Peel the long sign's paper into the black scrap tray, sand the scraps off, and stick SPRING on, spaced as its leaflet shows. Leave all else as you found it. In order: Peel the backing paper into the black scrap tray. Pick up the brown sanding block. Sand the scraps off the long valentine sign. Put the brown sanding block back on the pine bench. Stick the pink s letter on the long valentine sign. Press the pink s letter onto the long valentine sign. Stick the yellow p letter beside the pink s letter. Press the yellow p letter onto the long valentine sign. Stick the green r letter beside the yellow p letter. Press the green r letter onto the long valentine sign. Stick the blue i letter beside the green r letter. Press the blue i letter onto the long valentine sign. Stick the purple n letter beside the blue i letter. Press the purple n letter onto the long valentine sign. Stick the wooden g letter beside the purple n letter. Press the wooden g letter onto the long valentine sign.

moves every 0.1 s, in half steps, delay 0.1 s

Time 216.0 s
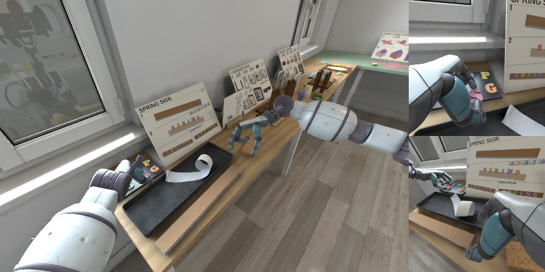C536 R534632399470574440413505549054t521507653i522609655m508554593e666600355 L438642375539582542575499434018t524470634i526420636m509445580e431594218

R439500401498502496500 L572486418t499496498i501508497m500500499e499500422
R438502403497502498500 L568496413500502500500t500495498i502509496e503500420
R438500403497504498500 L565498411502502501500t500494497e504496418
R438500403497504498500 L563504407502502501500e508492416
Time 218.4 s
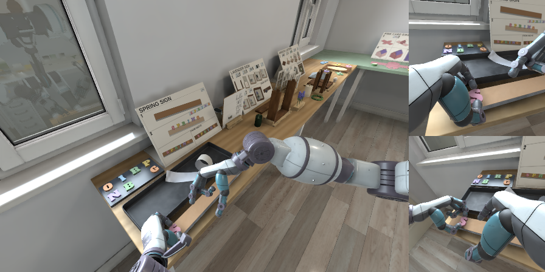C536 R495633337472573437417515554055t521506653i522609655m508555593e643620345 L470651327536582545573506432018t524470634i526420636m509445581e439593174

hold
L500502500t500502500
Lt500502500i500498500
L500498500t500503500i499494500m500501504
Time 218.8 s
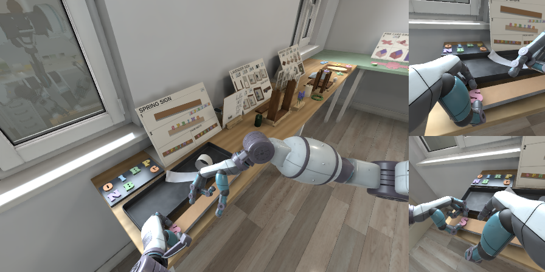C536 R495633337472573437417515554055t521506653i522609655m508555593e643620345 L470651327536582545573506432020t524472634i526419636m509445581e439593174

L500484500t500503500i499492500m500501507
L498470503m500500507
L494454523500502500500t500499499m500500507
L488446547498504499500
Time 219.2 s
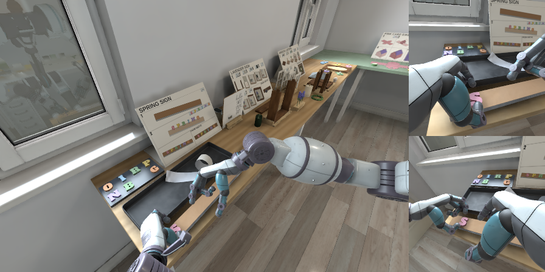C536 R495632337472573437417515554055t521506653i522609655m508555593e643620345 L469646328536582545573506432026t524475634i525411636m509446589e437592175

L482448577497506498500m500500503e470496574
L476454597497508498500e469500592
L473456607498508496500m500500501e472502602
R498502499 L473454607498508496500
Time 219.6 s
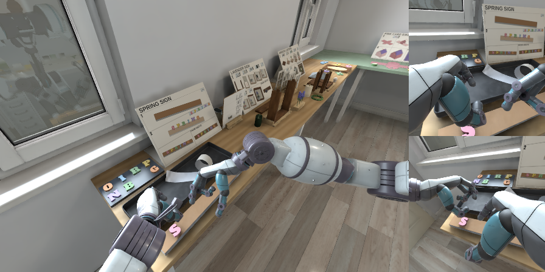C536 R495633337472573437417515554055t521506653i522609655m508555593e643620345 L465636346539582542569503428025t524473633i525411636m509446592e431592192

R487504484 L472454606497508498500
R471510468 L470458605497508498500
R454516450 L463472605498506496500e489492601
R444522440 L455488602498504496500e494490598
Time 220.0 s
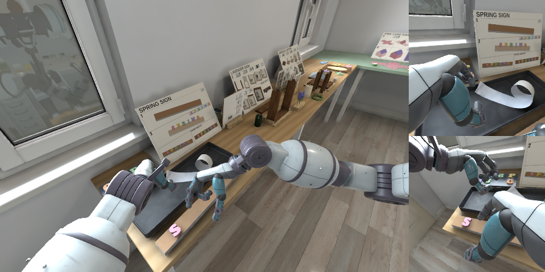C536 R490634331472572437417515554055t521506653i522609655m508555593e638623343 L459628368544582537565500424025t524473633i525411636m509446593e428591214

R445526441 L447508592498504499500e501494585
R453530451 L442522582e507498572
R471534468 L441540569e510504560
R485534480 L439548562e512506557
